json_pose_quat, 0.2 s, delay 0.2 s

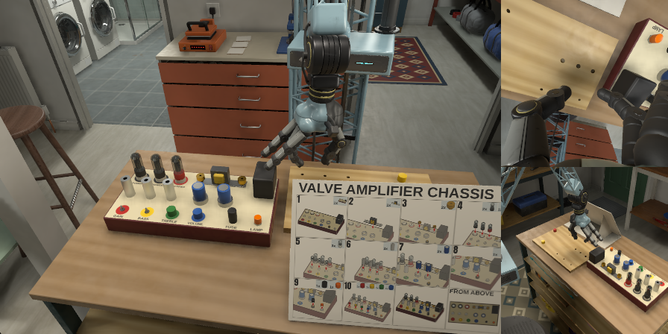R 616 50 159, 2 -4 -100, 46 -89 5, 47, tips 0 -36 176, 30 125 157, 0 34 178, -30 122 159. Base. Camera 1363 160 708, -74 -29 -61, -33 94 -5
{"arm": {"position": [0.616, 0.050, 0.159], "rotation": [0.023, 0.971, 0.236, 0.006], "gripper": 0.047, "thumb": [0.000, -0.036, 0.176], "index": [0.030, 0.125, 0.157], "middle": [0.000, 0.034, 0.178], "ring": [-0.030, 0.122, 0.159]}, "base": [0.000, 0.000, 0.000]}

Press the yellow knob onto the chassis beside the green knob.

{"arm": {"position": [0.561, 0.139, 0.153], "rotation": [0.020, 0.970, 0.242, 0.005], "ring": [-0.030, 0.126, 0.156]}}
